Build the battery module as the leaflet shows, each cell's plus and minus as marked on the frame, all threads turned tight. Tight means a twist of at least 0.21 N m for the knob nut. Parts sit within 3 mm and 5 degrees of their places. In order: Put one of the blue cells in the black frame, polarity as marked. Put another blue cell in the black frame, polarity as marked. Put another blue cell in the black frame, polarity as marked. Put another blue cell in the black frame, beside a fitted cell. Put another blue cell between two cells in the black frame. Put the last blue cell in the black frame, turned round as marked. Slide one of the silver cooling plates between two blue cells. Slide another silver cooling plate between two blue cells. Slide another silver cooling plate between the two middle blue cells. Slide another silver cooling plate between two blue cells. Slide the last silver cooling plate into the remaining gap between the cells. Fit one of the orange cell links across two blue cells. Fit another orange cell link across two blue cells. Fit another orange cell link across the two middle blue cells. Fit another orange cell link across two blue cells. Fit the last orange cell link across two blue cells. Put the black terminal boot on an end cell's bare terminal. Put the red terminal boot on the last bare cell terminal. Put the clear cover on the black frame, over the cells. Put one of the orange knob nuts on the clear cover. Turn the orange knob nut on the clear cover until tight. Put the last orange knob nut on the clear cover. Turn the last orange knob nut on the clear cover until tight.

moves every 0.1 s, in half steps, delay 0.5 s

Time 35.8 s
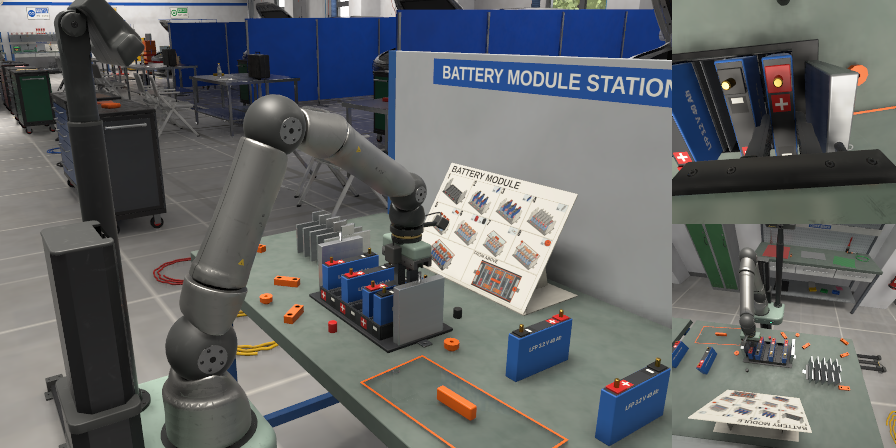C517 R531632548500600500552500414027e471531496

R500502500
R500498500
R500480500
R500458500
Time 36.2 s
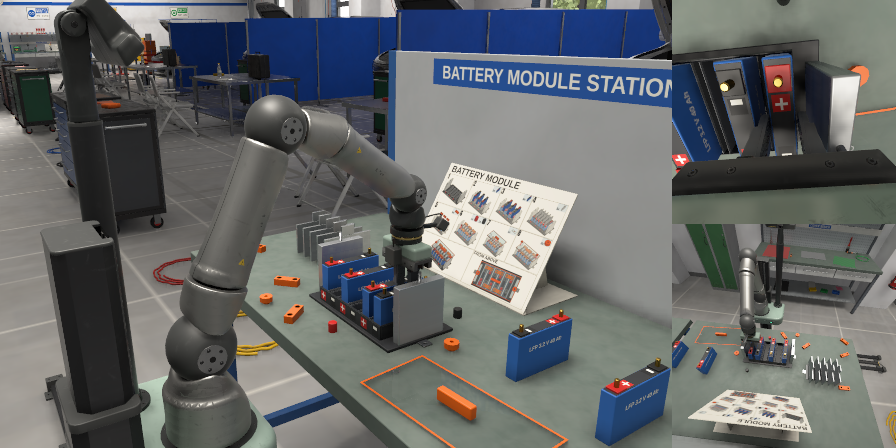C517 R531632548500600500552500414037e471531496

R500440500
R501430498
R508424496
R518426488
R543446471
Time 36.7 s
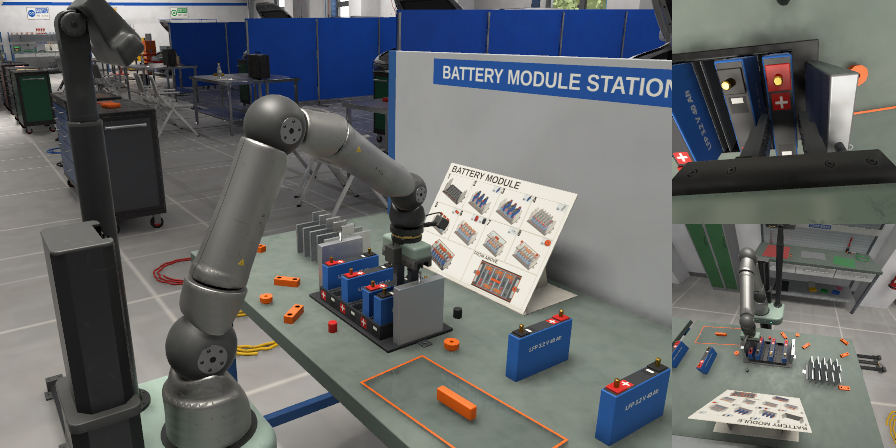C517 R531631548500600500552500414034e470530495

R569472455
R584498446
R587514442
R588518441
